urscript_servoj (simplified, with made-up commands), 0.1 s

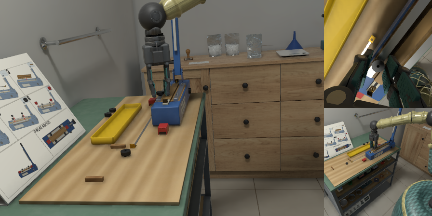R joints 133 20 42 89 135 68 100, 805 -91 103, 0 0 -100, -85 -53 0, 31. Torso joints 423. Base. Camera 331 887 353, 42 -87 -28, -91 -41 -10
servoj([2.3257, 0.3501, 0.7316, 1.5561, 2.3504, 1.1848, 1.7429])
rq_move(185)
set_torso([0.423])
set_base([0.000, 0.000, 0.0000])

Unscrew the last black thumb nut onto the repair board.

servoj([2.3726, 0.2976, 0.6418, 1.5562, 2.4438, 1.1338, 2.1630])
set_base([0.000, 0.000, 0.0001])
